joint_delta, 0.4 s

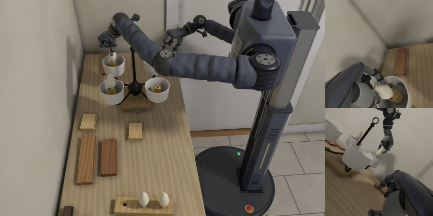R joints -29 24 35 131 79 -55 -41, 392 -325 963, 47 24 -85, 76 38 53, 32, tips 15 14 124, 15 79 126, 6 44 74, -10 40 66, -21 39 60. L joints 89 -4 -84 53 75 -59 16, 652 -148 1067, 0 0 -100, -74 68 0, 3, tips 0 -35 124, 28 -61 126, 6 -45 70, -10 -42 61, -22 -41 56. Torso joints 740. Base. Camera 389 1093 1894, 2 -72 -69, -100 -3 0

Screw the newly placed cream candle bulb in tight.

Rt500500500i500500500m500500500r500500500l500500500 L500500500500500500499509t502508500i500494499m500500500r500500500l501500499 B500500500
